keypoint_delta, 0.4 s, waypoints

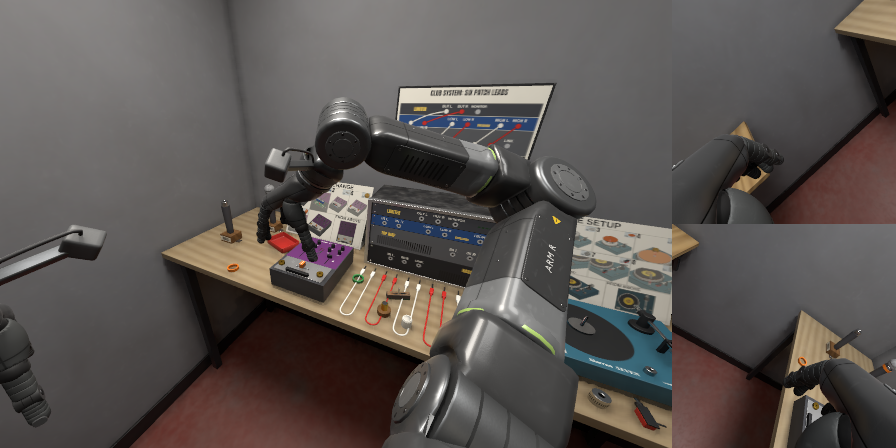R -87 224 377, -1 100 0, -83 -1 55, 96, tips 15 -12 123, 23 106 124, 6 106 125, -10 40 72, -21 37 68. L -351 283 170, 0 100 0, 83 0 -55, 96, tips 15 12 123, 21 -106 124, 4 -106 125, -13 -107 122, -28 -104 102. Base. Head -57 25. Camera 601, 0 43 90, 100 -1 0

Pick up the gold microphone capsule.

R501507502494499504509501497t500509501i500488501m500491500r501501494l500502491 L500500500
